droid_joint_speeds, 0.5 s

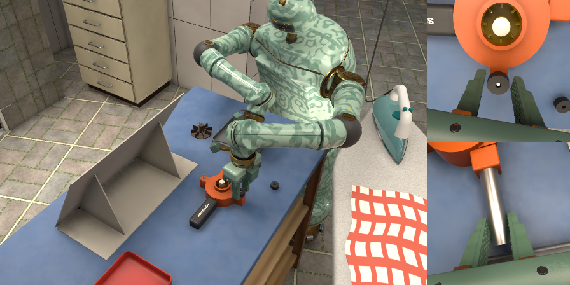R joints 124 -11 -95 85 -139 91 -125, 563 176 840, 53 19 -82, 33 -94 0, 24. L joints 126 40 -95 69 -124 121 87, 671 306 871, 0 1 -100, -99 -16 0, 33. Torso joints 103. Base. Camera 1200 868 1722, -46 -60 -66, -79 61 0

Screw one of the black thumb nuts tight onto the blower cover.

[0.00, 0.00, 0.00, 0.00, 0.00, 0.00, 0.00, 1.00, -0.13, 0.00, 0.23, 0.00, -0.26, 0.18, 1.84, 0.70, 0.000, 0.000, 0.000, 0.000]
